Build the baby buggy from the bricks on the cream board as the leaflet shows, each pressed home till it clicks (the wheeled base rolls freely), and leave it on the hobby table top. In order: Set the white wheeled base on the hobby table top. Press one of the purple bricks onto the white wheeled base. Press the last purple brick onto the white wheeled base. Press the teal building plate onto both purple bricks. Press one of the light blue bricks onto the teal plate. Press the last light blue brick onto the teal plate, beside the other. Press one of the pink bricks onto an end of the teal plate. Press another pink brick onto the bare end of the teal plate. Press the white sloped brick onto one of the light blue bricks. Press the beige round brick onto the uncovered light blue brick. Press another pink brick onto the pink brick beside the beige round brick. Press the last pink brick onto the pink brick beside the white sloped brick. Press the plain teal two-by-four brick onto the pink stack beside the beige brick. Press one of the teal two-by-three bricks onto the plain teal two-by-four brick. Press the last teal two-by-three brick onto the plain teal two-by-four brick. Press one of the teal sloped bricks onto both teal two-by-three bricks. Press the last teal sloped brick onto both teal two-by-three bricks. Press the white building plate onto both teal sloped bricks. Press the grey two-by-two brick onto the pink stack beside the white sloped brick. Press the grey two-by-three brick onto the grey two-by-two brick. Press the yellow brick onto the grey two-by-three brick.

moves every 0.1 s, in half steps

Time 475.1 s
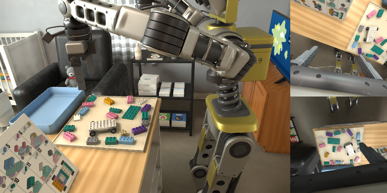C528 R496566499500600500500500400110e517523567 L452573412500600500499500600110e511530371

B500500577
B500500575
B501500572
B501500569
B501500566
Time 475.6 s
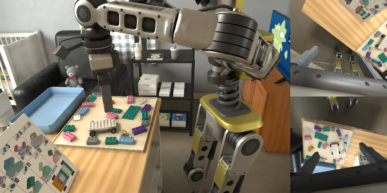C528 R491566476500600500528500404110e492523547 L472572380500600500472500596110e540530357

B500500562
B500500558
B500500554
L498500501 B500500551
B500500546
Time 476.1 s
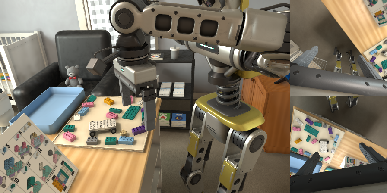C528 R491566458500600500547500412110e477523528 L493572360500600500452500588110e564530352

B501500542
B501500537
R498500501 L498500501 B500500533
B500500528
B500500523
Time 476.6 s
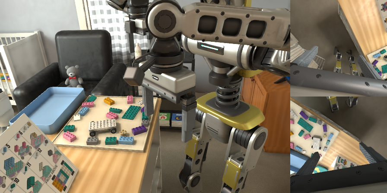C528 R493566447500600500559500419110e470523514 L508572350500600500441500581110e579530352

B500500517
R499500503 L498500501 B500500512
B500500508
hold
hold
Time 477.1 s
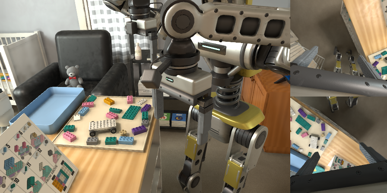C528 R494566444500600500562500422110e468523510 L513572348500600500438500578110e584529352

hold
R488518509500524500500
R475538518500548500500
R467550525500560500500
R467552525500564500500e497520537
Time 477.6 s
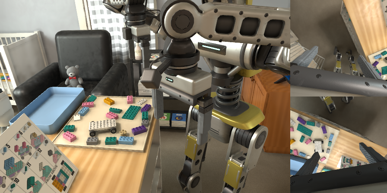C528 R489572447500600500538500407110e467526515 L513572348500600500438500578110e584529352

R467552525500566500500e499518539
R467552525500566500500e499520537
R465552526500566500500
R465552526500566500500
R465552526500566500500
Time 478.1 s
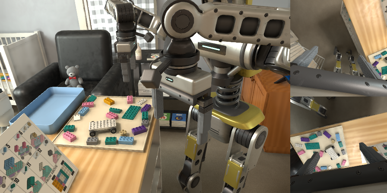C528 R480586454500600500478500403110e466533524 L513572348500600500438500578110e584530352

R467552525501566502500
R467554525501566502500e501522527
R467552525500566500500e501524527
R465552526500566500500e501524527
R465552526500566500500
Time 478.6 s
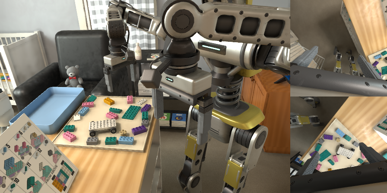C528 R471600460500600500426500433110e466540532 L513572348500600500438500578110e584529352

R467552525500566500500
R466552523500566500500
R464552524501566502500
R465552526501566502468
R465552526500566500500
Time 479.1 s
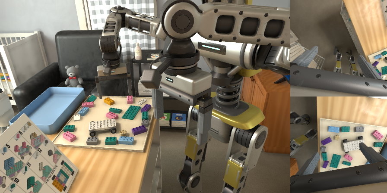C528 R462614467500600500401500488101e467547538 L513572348500600500438500578110e584529352

R467552525500566500500e503538520
R467552525500566500500e504538516
R467552525501566502500e504532518
R464552524499566503500e504520511
R465552526498566501500e503518509
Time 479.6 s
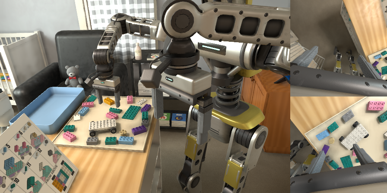C528 R452629474500600500412500548078e467555542 L513572348500600500438500578110e584529352

R467552525500564500500e503522508
R467552525500564500500e499524504
R466552523500566500500
R465552526500566500500
R467554525501564502500
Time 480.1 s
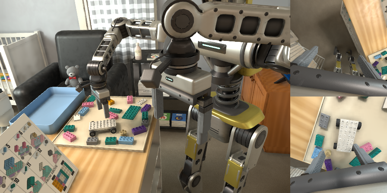C528 R443643480501600500455500589078e467560542 L513572348500600500438500578110e584529352

R468546522501560502500
R481528513500538500500
R493510505
hold
hold
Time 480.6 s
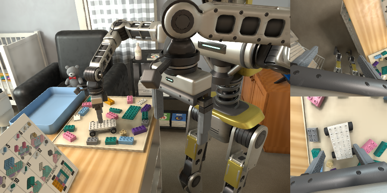C528 R439649483500600500482500598078e467562541 L513572348500600500438500578110e584529352

hold
L494504507503498501500
L482514520508496505500
L464530541515492512500
L445542565524486514500
L431550589534480517500
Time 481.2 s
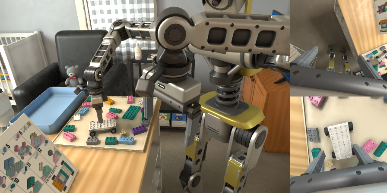C528 R439649483500600500482500598078e467562541 L505578356493599510433487573110e581532351

L422552612547472519500
L419548632557464517500
L419538645569458513500
L422524654579452505500
L429506650588446495500
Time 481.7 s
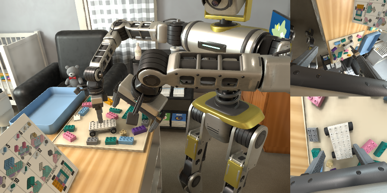C528 R439649483500600500482500598078e467562541 L484589391470579554419450529110e572548349

L436490639593444487500
L442478619596444478500
L448472596596448471500
L455470570592452466500
L460472547585458465500e495572508
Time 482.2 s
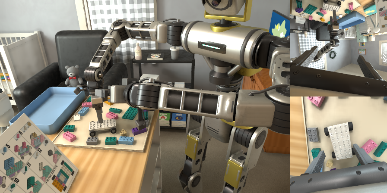C528 R439649483500600500482500598078e467562541 L469584420446528580416479451110e566567350

Re500496500 L466478529575464466500e495566510
L474486516561472469500e497552510
L482490509547480476500e501538508
L489496504531488485500e502526506
R500500500 L494498500514494493500e499516504
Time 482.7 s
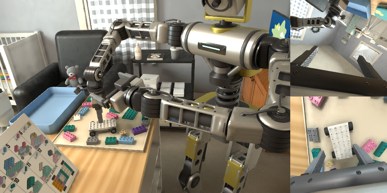C528 R439649483500600500482500598078e467562541 L463581424432504573431530434110e566579353

hold
L500500500
hold
L500500500500500500500
L498500501502498499500
L496500499508496497500
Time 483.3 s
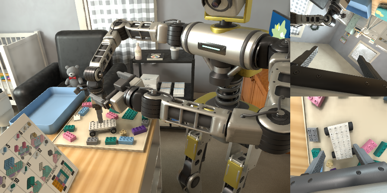C528 R439649483500600500482500598078e467562541 L462580424431503572432532434110e566580353

L492500501520492491500
L487500498537486480500
L482502496553480470500
L478510491567474463500
L477522483579470454500
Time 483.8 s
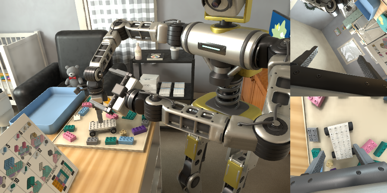C528 R439649483500600500482500598078e467562541 L458581423420492560452568445110e566588356

L480538473591466445500
L484556468599464440500e515574535
L494578466606460435500e521576541
L505598466607458433500e525576546
L521614475607458433500e529574549
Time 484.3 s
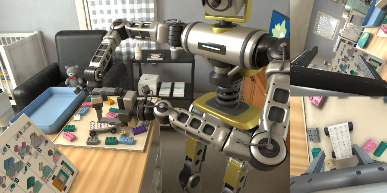C528 R439649483500600500482500598078e467562541 L456598415403504524510597523110e570608366

L537622484603458432500e533568550
L550622497595458433500e534560552
L560616508584460437500e533552550
L566604516573462443500e532544546
L564586519561468450500e530534540
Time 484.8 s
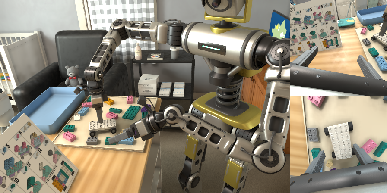C528 R439649483500600500482500598078e467562541 L470629415412547510527531591110e580623379

L556566518547474459500
L542546516531482469500
L528530511518490480500
hold
hold
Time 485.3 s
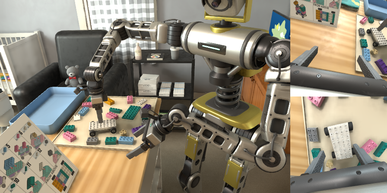C528 R439649483500600500482500598078e467562541 L479640419424564513516500599110e584627384

L499498498500500500500
L500500500
hold
R499510503 L497508503
R500524506500502500500 L494518507498502501500
R500536513 L493524509
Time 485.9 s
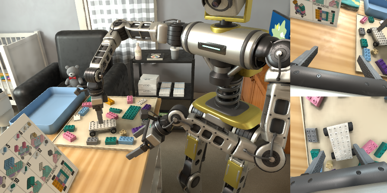C528 R439652484500600500483500598078e467562541 L479642419424564513517500599110e584628385

R500538513500504500500 L493524511500502500500
R499536509e499516496 L496514508
R499534504e498518494 L499506503
R500532500
R500532500
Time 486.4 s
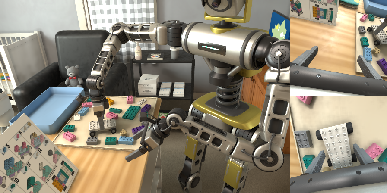C528 R439661486500600500484500599078e466566539 L478645421424564513518500598110e583628386

R500522500
R500510500
hold
hold
R500500500500500500460
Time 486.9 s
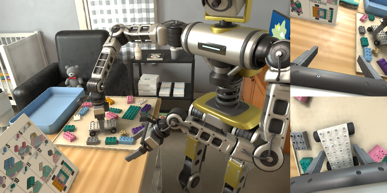C528 R439664486500600500484500599078e465567538 L478645421424564513518500598110e584628386

R500500500500500500460
R500500500500500500460
R500500500498500501490
R499498498498500501490
R502480493500502500490
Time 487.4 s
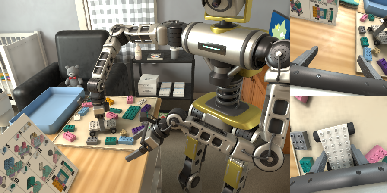C528 R439664486500600500484500599063e465567538 L478645421424564513518500598110e584628386

R505456483500508500500
R512448464500510500500
R520456437500510500500
R528474413502512499500
R534492400500514500500
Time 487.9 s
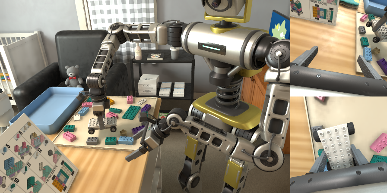C528 R443654473500600500493500600063e463565533 L478645421424564513518500598110e584628386

R536504395500516500500e469504409
R535504393500516500500e473502403
R535504391500514500500
R535506393500514500500
R534516396498514501500
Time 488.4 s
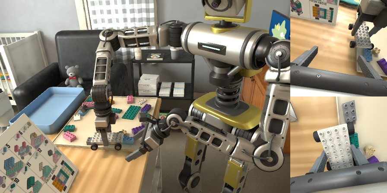C528 R452655445500600501507499600063e457567508 L478645421424564513518500598110e584628386

R532534401498514501500
R528542413498514501500
R523540428500512500500
R514530457
R505520483498502501500
